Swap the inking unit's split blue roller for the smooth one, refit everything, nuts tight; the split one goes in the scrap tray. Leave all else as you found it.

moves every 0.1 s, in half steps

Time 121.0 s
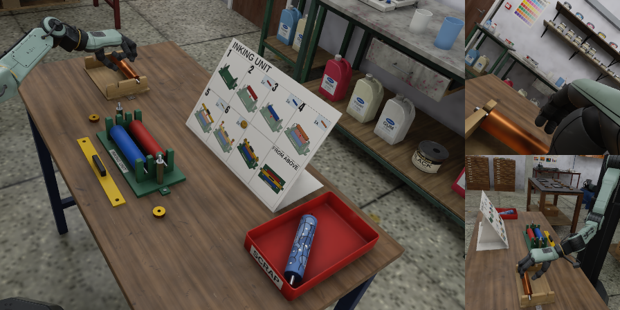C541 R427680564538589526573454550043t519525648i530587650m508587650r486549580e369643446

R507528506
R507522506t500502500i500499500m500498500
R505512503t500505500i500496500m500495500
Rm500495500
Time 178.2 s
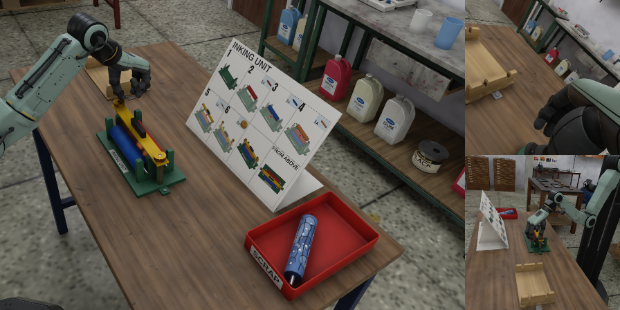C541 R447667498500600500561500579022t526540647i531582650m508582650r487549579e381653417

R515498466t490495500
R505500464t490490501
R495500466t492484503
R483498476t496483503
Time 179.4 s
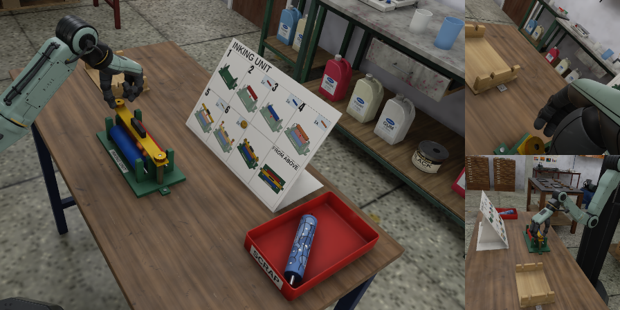C541 R442667492500600500561500579037t519526649i531582650m508582650r487549579e377655412

Rt505510499
Rt504510499
R500500512t503511498
R495500525t503511498
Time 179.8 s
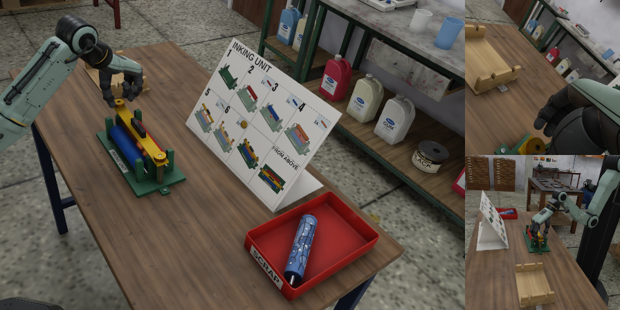C541 R441667493500600500561500579037t520526649i531582650m508582650r487549579e377655412

R499502535t503513498
R507504536t501514498
R515504528t498514497
R523502515t496509498
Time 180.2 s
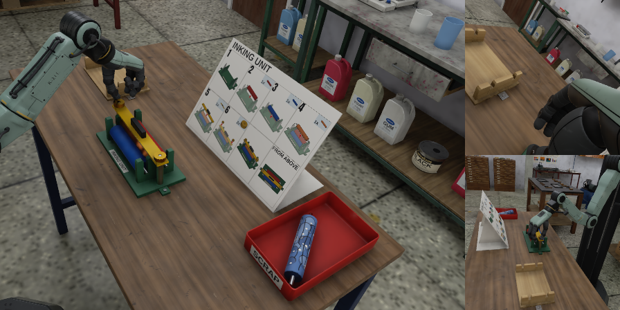C541 R443668499500600500561500579024t523539647i531582650m508582650r487549579e379654416

R524502503t496502499
R522500492t497494501
R520500482t498491502
R518500473t498488502
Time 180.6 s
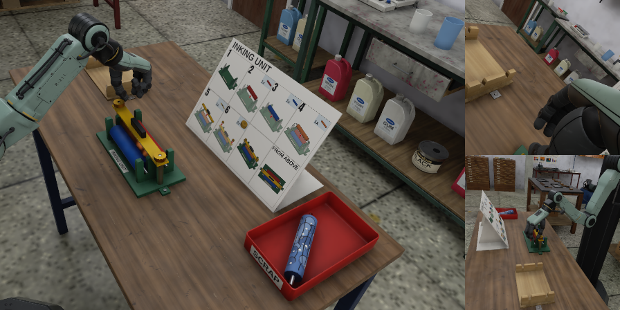C541 R447667497500600500561500579022t522541647i531582650m508582650r487549579e381653417

R509502467t496486502
R499500465t495483503
R486498468t496480503
R476498479t500482503
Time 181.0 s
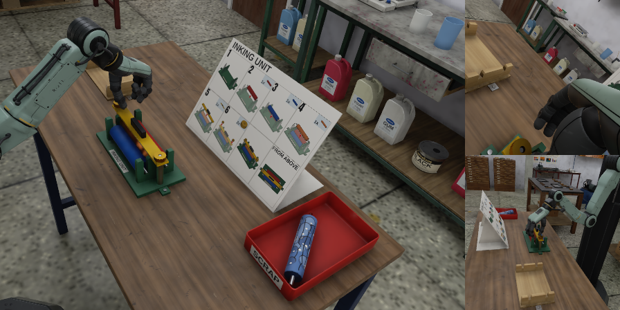C541 R447667491500600501561500579036t516527649i531582650m508582650r487549579e380654413

R472500496t502490501
R473500511t502501500
R479502520t502507499
R484502525t501509499
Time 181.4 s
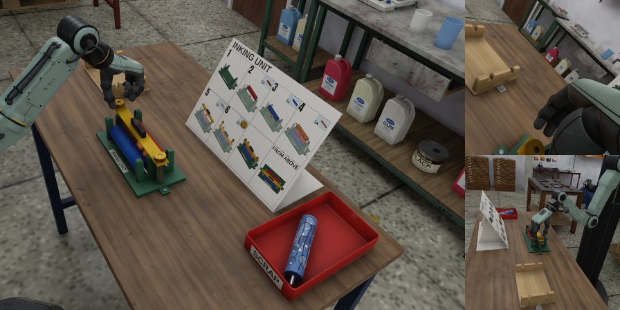C541 R442667493500600500561500579042t517521649i531582650m508582650r487549579e377655413

R492500529t503511499
R501502533t503513499
R512504531t503515498
R523504519t500516498
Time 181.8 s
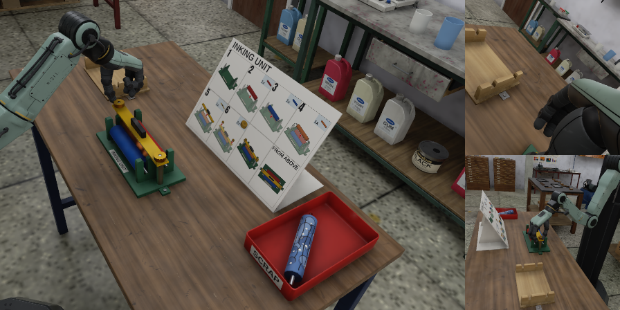C541 R442668499500600500561500579033t523529649i531582650m508582650r487549579e379654416

R530502504t498513498
R529500490t496506499
R525498479t494502500
R518500471t494497500
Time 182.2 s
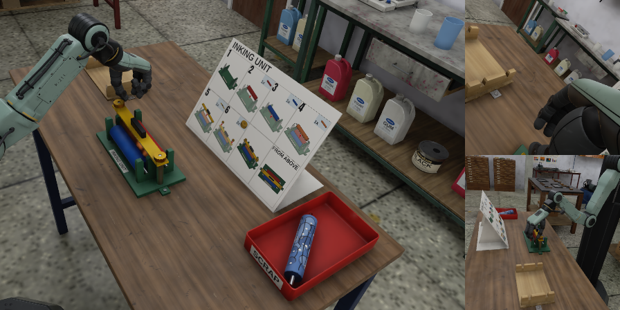C541 R447667497500600500561500579020t522542647i531582650m508582650r487549579e381653417

R511502468t495493501
R501500467t495489502
R490498471t497486503
R479498481t499485503
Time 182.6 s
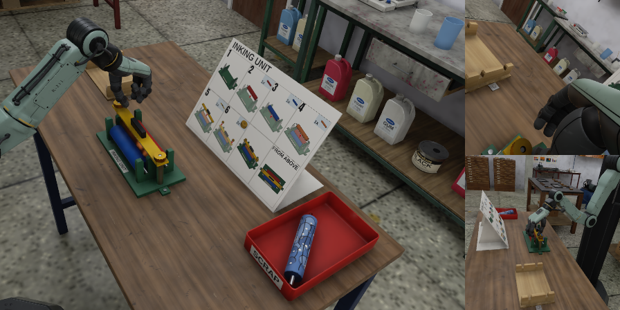C541 R447667491500600500561500579028t515535648i531582650m508582650r487549579e380654413

R474498497t502487502
R474500509t503492501
R477502520t504497501
R484502527t505501501
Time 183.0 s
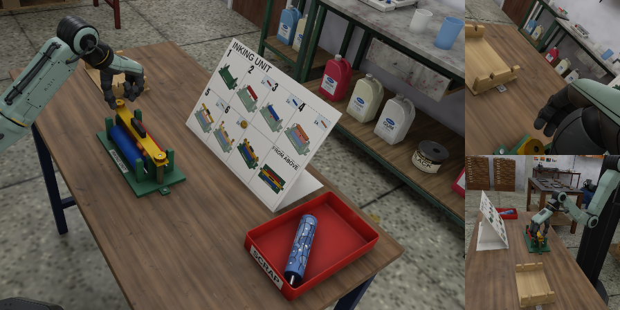C541 R442667493500600500561500579041t515521649i531582650m508582650r487549579e377655412

R491500531t506504500
R501502533t506509500
R510504529t504512499
R521504519t501513498
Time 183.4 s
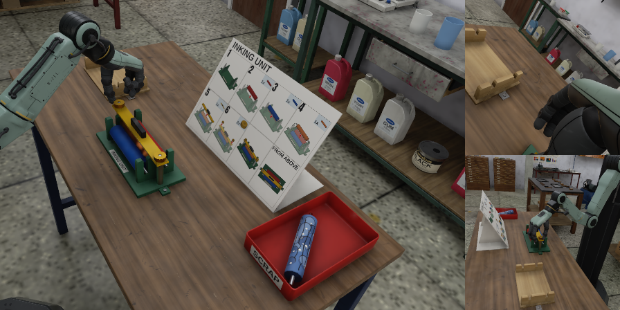C541 R442668499500600500561500579036t524526650i531582650m508582650r487549579e379654416

R528502504t498512498
R529500490t496507499
R527500479t493504499
R523498470t490499500
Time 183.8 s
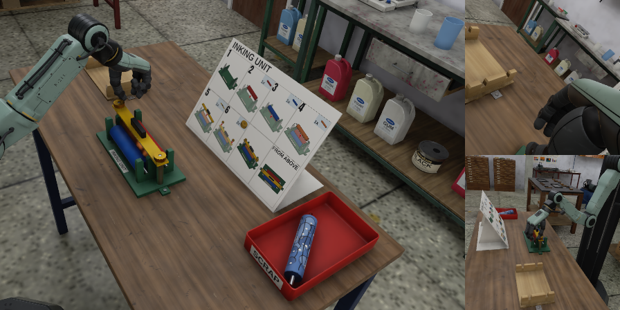C541 R447668498500600500561500579022t525541647i531582650m508582650r487549579e381653417

R514498464t490494501
R501500464t492489502
R488500469t494485502
R479498481t498486502
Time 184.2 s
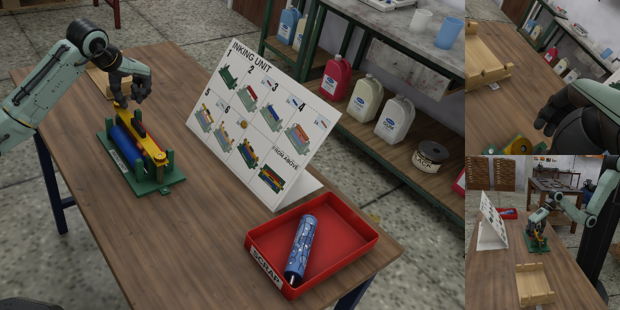C541 R447668491500600500561500579030t514532648i531582650m508582650r487549579e380654413

R476498497t501490501
R476500509t503497501
R480500510t504501500
Rt506504500
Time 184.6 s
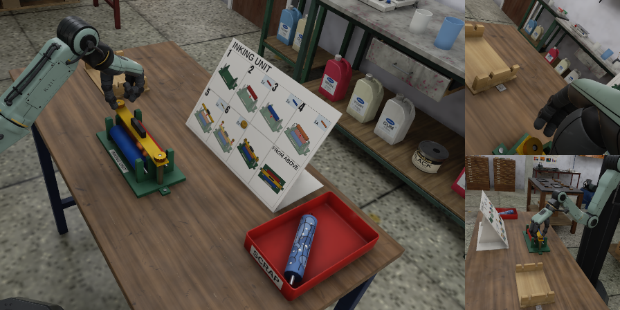C541 R442667492500600500561500579038t515525649i531582650m508582650r487549579e377655412

R497500504t507506500
Rt506507500
Rt504508499
R500502510t504509499
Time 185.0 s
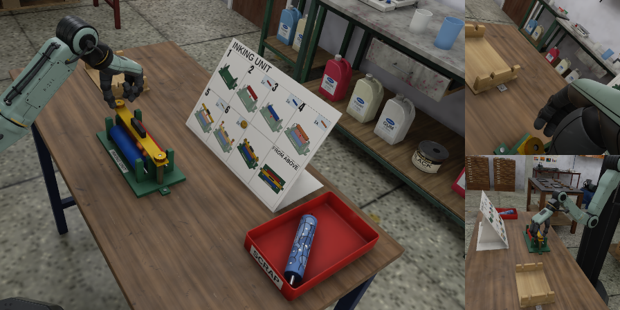C541 R442667492500600500561500579037t519526649i531582650m508582650r487549579e377655412

R495502523t504509499
R495502534t504511499
R503504535t503513498
R514506530t500514498
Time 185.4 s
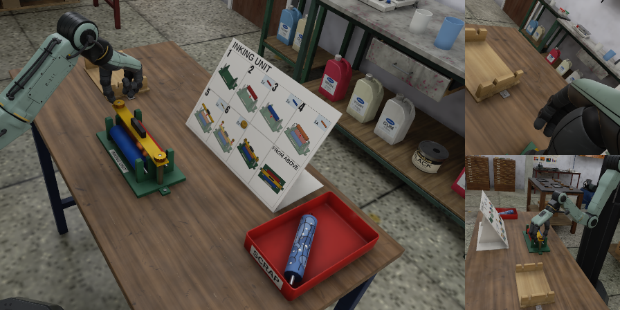C541 R441668498500600500561500579031t524532649i531582650m508582650r487549579e378654415

R523504519t498510498
R527502506t497504499
R528500494t497496500
R524500483t497493501
